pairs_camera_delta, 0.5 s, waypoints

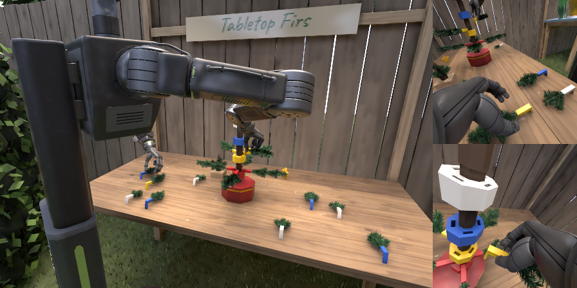R 136 19 950, -13 84 52, 91 -12 41, 7, tips 12 27 105, 20 46 106, 5 47 105, -8 34 48, -18 34 44. L -323 128 1175, -19 96 -20, -94 -12 33, 45, tips 12 -11 105, 20 -68 106, 5 -68 105, -8 -34 56, -18 -33 50. Base. Camera 541, 0 -96 -29

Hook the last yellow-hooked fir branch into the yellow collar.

R: position x=-3 y=+3 z=+9 rotation rx=+0.0 ry=+0.7 rz=-0.3 grip=-7 thumb thumb_x=+3 thumb_y=+16 thumb_z=-5 index index_x=-2 index_y=-10 index_z=-3 middle middle_x=+0 middle_y=-7 middle_z=-4 ring ring_x=+0 ring_y=+0 ring_z=+0 little little_x=+0 little_y=+1 little_z=-1 | L: position x=+0 y=+0 z=-1 thumb thumb_x=+0 thumb_y=+1 thumb_z=+0 index index_x=+0 index_y=+0 index_z=+0 middle middle_x=+0 middle_y=+1 middle_z=+0 ring ring_x=+0 ring_y=+0 ring_z=+0 little little_x=+0 little_y=+0 little_z=+0 | base forward=+0 left=+0 turn_left=+0.0
